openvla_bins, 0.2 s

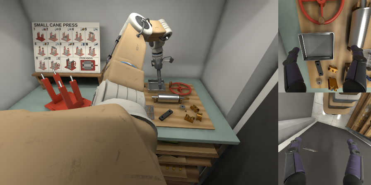R 349 292 -94, 0 81 59, -17 -58 79, 126, tips 0 -74 146, 0 74 147. L 127 -77 766, 16 80 58, -6 59 -80, 126, tips 0 81 142, 0 -80 143. Base. Head 80 36. Camera 479, 0 -81 -59

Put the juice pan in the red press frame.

128 128 128 128 128 128 255 128 128 128 128 128 128 127 125 128 128 128 128 255 128 129 127 128 127 127 128 128 128 128 128
